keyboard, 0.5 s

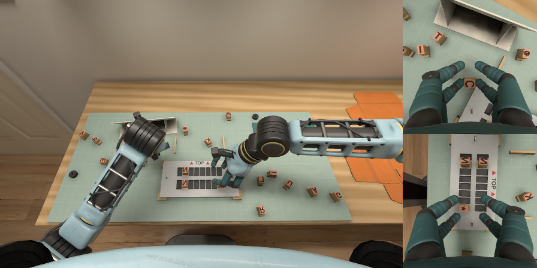R 57 541 207, -42 91 -2, -5 0 100, 35, tips 19 -26 131, 19 26 131, -19 26 131, -19 -26 131. L -162 544 297, -19 90 38, 89 0 45, 16, tips 19 16 131, 19 -16 131, -19 -18 132, -19 18 132. Base. Head 0 57. Camera 1429, 0 84 54, 100 0 0

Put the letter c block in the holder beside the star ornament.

R> d39 w54 q10 L> d98 r4 s44 i5 e51 j3 x1 middle 0 1 0 ring 0 -2 0
